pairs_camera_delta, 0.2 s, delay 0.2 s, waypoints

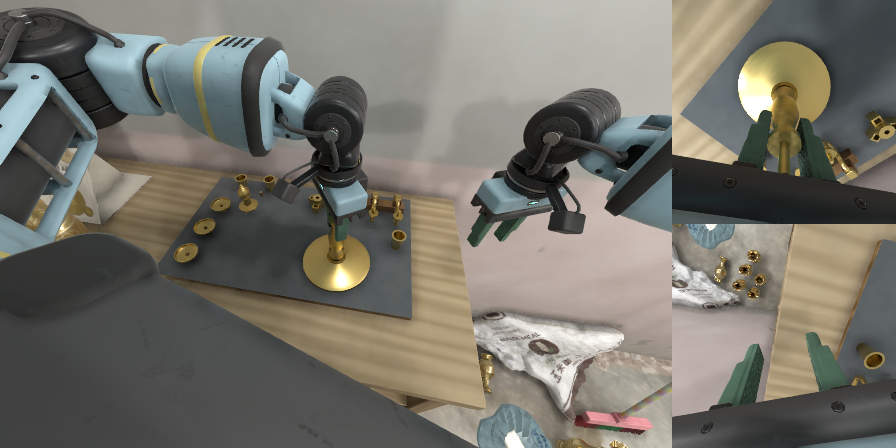R 273 22 456, 0 65 76, -97 17 -15, 45. L 2 6 464, 0 65 76, -38 -70 60, 27. Base. Head 26 50. Camera 490, 0 -65 -76

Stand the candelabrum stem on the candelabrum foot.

R: position x=+0 y=+0 z=+0 rotation rx=-0.1 ry=+0.0 rz=+0.0 | L: position x=+0 y=+1 z=+1 rotation rx=+0.0 ry=+11.9 rz=+14.1 grip=+6 | base forward=+0 left=+0 turn_left=+0.0 | head pan=-0.4 tilt=-0.3
